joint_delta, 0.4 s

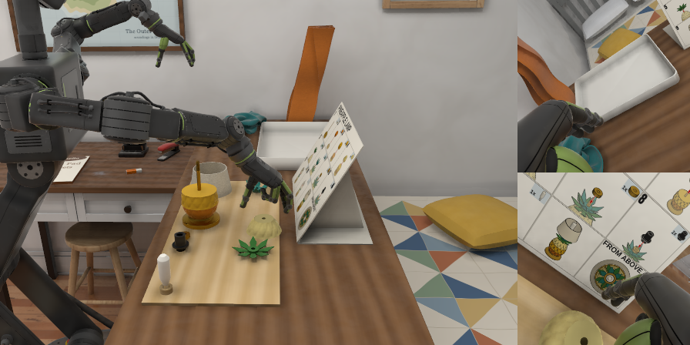R joints 93 38 -110 87 -118 56 -110, 596 -181 82, -8 1 -100, 99 -15 -8, 96, tips 15 -9 124, 24 103 125, 6 103 126, -10 40 66, -21 39 59. L joints 44 111 -18 115 104 -72 18, 355 467 344, 0 0 -100, -100 0 0, 96, tips 15 12 123, 21 -106 124, 4 -106 125, -13 -107 122, -28 -104 102. Torso joints 464. Base. Camera 458 -1341 650, 10 92 -38, 99 -11 -1

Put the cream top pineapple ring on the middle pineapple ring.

R489496497494490491506500t500501500i500501500m500500500r500500500l500500500 L499500500500500500500500 B500500500
